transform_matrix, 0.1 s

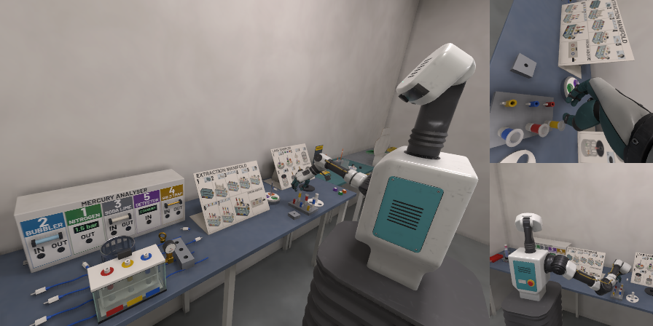R 502 -539 118, 26 -22 -94, 63 78 0, 22, tips 15 29 124, 23 65 125, 6 66 125, -10 41 66, -21 39 60. Base. Camera -5 647 685, 59 -74 -33, -77 -64 7
matrix: -0.731 0.629 0.264 0.502 0.591 0.777 -0.216 -0.539 -0.341 -0.002 -0.940 0.118; gripper: 0.022; thumb: 0.015 0.029 0.124; index: 0.023 0.065 0.125; middle: 0.006 0.066 0.125; ring: -0.010 0.041 0.066; little: -0.021 0.039 0.060
base: 0.000 0.000 0.000

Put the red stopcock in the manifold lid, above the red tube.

matrix: -0.736 0.623 0.266 0.508 0.585 0.783 -0.213 -0.532 -0.340 -0.001 -0.940 0.098
